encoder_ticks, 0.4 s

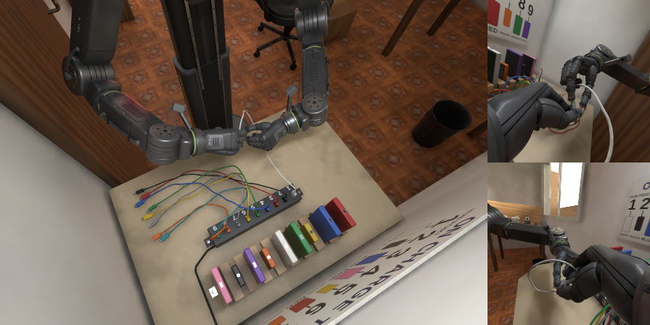R joints -8 35 -5 111 94 -66 -28, 366 -144 175, -26 64 -73, 72 63 29, 12, tips 12 22 105, 13 56 105, 6 37 62, -8 34 55, -18 33 50. L joints 21 8 -44 77 96 -62 -16, 364 -125 146, -70 -60 -40, -61 79 -12, 0, tips 27 -39 102, 14 -44 104, 5 -38 53, -9 -36 47, -18 -35 43. Torso joints 935. Base. Camera 671 -340 759, -35 25 -90, 57 82 1
1952,2447,1994,3309,3117,1302,1732,12,12,22,105,13,56,105,6,37,62,-8,34,55,-18,33,50,2289,2141,1550,2919,3135,1340,1865,0,27,-39,102,14,-44,104,5,-38,53,-9,-36,47,-18,-35,43,935,0,0,2048

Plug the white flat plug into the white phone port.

1952,2447,1994,3309,3117,1302,1732,12,12,22,105,13,56,105,6,37,62,-8,34,55,-18,33,49,2289,2141,1550,2919,3135,1340,1865,0,15,-43,101,15,-37,101,5,-38,53,-9,-36,46,-18,-35,43,935,0,0,2048
